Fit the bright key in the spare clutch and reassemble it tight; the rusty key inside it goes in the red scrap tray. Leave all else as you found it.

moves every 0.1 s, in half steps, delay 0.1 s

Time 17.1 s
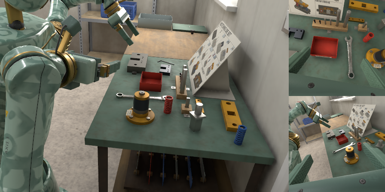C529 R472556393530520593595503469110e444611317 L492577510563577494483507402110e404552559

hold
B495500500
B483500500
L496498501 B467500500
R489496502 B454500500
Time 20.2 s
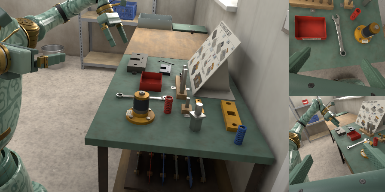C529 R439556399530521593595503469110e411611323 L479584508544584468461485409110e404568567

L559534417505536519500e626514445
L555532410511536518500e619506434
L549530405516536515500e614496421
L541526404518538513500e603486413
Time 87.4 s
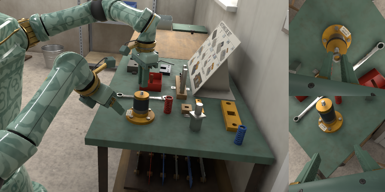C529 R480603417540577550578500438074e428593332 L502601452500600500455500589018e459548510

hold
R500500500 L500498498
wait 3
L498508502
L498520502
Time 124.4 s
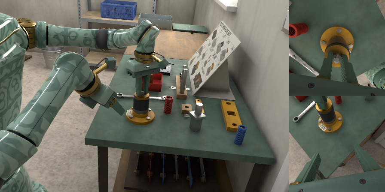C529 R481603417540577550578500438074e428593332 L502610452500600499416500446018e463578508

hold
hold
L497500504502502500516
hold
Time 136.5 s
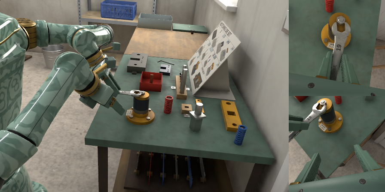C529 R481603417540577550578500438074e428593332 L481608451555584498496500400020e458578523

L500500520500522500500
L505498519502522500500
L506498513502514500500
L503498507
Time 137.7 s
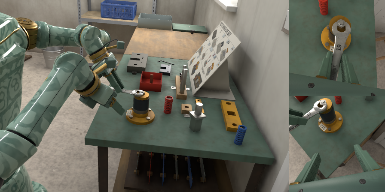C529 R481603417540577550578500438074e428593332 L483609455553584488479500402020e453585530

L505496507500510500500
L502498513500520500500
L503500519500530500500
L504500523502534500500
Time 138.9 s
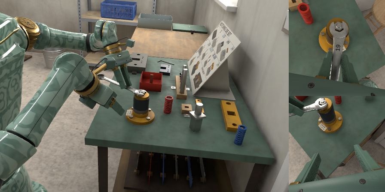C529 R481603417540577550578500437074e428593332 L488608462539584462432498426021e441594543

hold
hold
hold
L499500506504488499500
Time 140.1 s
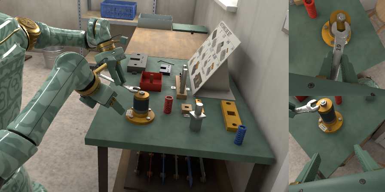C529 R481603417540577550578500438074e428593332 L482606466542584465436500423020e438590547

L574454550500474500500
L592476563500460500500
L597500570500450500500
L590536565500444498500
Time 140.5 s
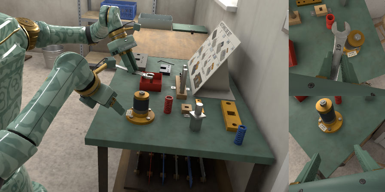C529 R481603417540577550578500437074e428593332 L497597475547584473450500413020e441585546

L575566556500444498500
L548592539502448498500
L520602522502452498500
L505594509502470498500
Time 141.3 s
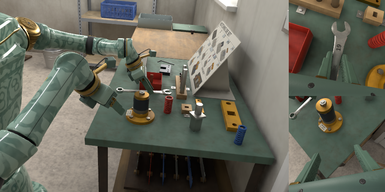C529 R481603417540577550578500438074e428593332 L514626488554584500500500400020e440597542

L498522500
L498514500
L498508500
hold
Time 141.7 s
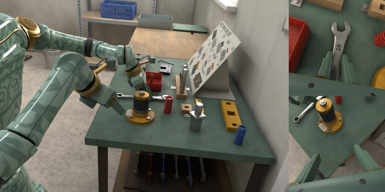C529 R481603417540577550578500438074e428593332 L514632488554584500500500400020e439599542

hold
L498502500500500500520
hold
hold
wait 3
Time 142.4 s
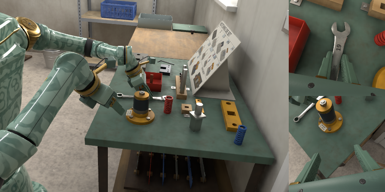C529 R481603417540577550578500438074e428593332 L514633488554584500500500400024e439599543

L500496498
L498472498
L496440499
L487414502
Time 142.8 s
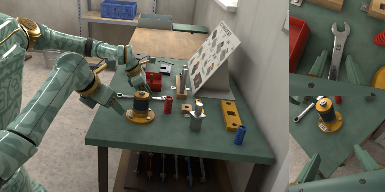C529 R481603417540577550578500437074e428593332 L513629487554584500500500400040e440597543

L478404500498500500529
L464404500
L456412498500500500539
L454426498
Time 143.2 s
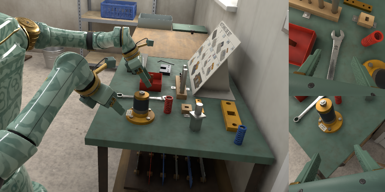C529 R481603417540577550578500438074e428593332 L509612488554584500500500400069e441590544

L460446499
L475470502
hold
hold
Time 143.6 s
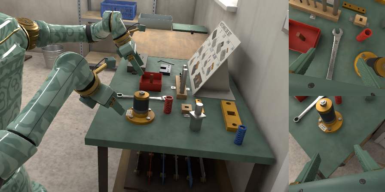C529 R481603417540577550578500438074e428593332 L501600488555584500500500400090e441583546

hold
L498498500
hold
hold
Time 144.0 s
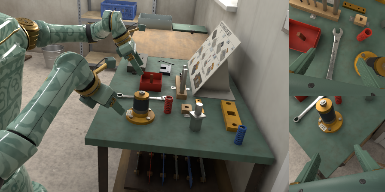C529 R481603417540577550578500438074e428593332 L501600488554584500500500400090e441583546

hold
hold
hold
hold
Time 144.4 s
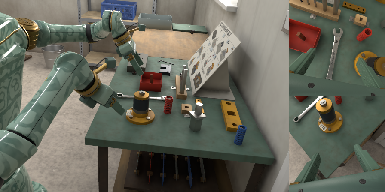C529 R481603417540577550578500438074e428593332 L501600488554584500500500400090e441583546

hold
hold
hold
hold
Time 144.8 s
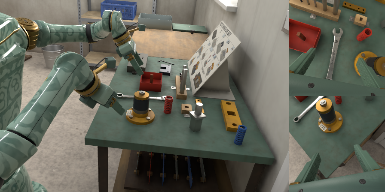C529 R481603417540577550578500438074e428593332 L501600488554584500500500400090e441583546

done
